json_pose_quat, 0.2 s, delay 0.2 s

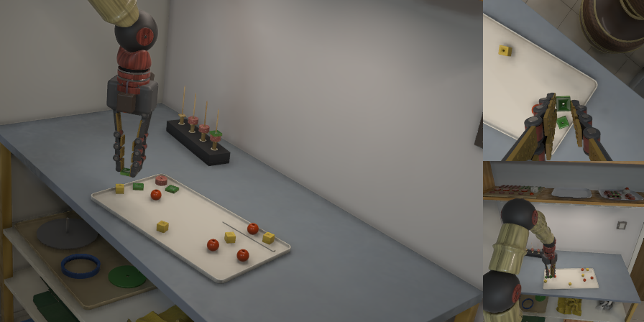R 542 62 89, 0 0 -100, -81 59 0, 22. Base. Camera 133 -1196 691, 43 81 -40, 90 -42 12
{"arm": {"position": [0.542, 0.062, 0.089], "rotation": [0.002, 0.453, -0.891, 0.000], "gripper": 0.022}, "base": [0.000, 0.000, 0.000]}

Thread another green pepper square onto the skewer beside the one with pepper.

{"arm": {"position": [0.595, 0.107, 0.102], "rotation": [0.002, 0.517, -0.856, -0.002], "gripper": 0.016}}
